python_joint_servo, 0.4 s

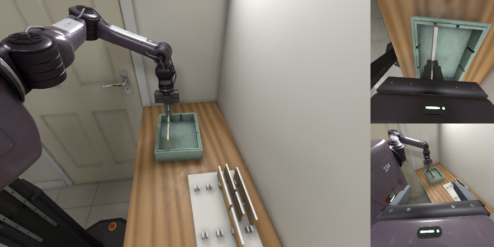R joints 51 68 -13 135 -55 46 -91, 317 -62 516, -10 92 -38, 99 11 0, 110. L joints 77 120 -101 101 -66 10 7, 193 583 131, 6 -13 -99, 90 44 0, 5. Torso joints 838. Base. Camera 547 5 635, -32 69 -64, 92 40 -2
right.servo_j([0.883, 1.182, -0.231, 2.358, -0.967, 0.805, -1.584])
right.gripper.move(0.110)
left.servo_j([1.347, 2.094, -1.767, 1.758, -1.150, 0.176, 0.120])
left.gripper.move(0.005)
torso.move(0.838)
base.move(0.000, 0.000, 0.000)

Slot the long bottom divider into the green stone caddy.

right.servo_j([0.883, 1.182, -0.232, 2.357, -0.967, 0.806, -1.585])
left.servo_j([1.345, 2.089, -1.787, 1.779, -1.125, 0.140, 0.144])
left.gripper.move(0.000)
